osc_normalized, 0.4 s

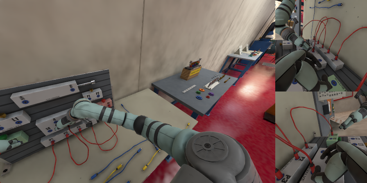R 580 48 173, 57 3 -82, 0 100 3, 11, tips 15 22 90, 15 56 92, 5 36 60. L 547 237 217, 58 14 -80, 0 99 17, 13, tips 14 -22 91, 14 -57 92, 5 -37 62. Base. Head -38 31. Camera 107 -54 637, 64 -52 -57, -61 -79 5

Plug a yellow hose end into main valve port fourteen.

[-0.012, -0.002, 0.028, 0.000, 0.000, 0.000, 0.73, 0.000, 0.000, 0.000, 0.000, 0.000, 0.000, 0.000, 0.000, 0.000, 0.000, 0.000, 0.000, 0.000, 0.000, 0.000, 0.69, 0.000, 0.000, 0.000, 0.000, 0.000, 0.000, 0.000, 0.000, 0.000, -0.002, 0.000, 0.000, 0.000, 0.000]
